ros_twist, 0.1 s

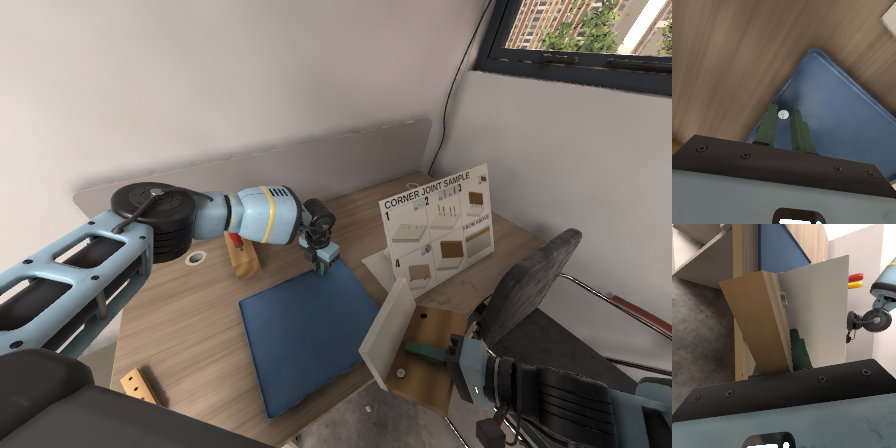R 385 -88 112, 29 81 -51, 18 48 86, 18. L 599 167 24, 1 1 -100, -42 -91 -1, 19. Base. Camera 192 20 579, 73 18 -66, 23 -97 0

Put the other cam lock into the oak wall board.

right_twist: {linear: {x: 0.000, y: 0.000, z: 0.000}, angular: {x: 0.00, y: 0.00, z: 0.00}}
right_gripper: {position: 0.000}
left_twist: {linear: {x: 0.000, y: 0.000, z: 0.000}, angular: {x: 0.00, y: 0.00, z: 0.00}}
left_gripper: {position: 0.001}
cmd_vel: {linear: {x: 0.000, y: 0.000}, angular: {z: 0.00}}
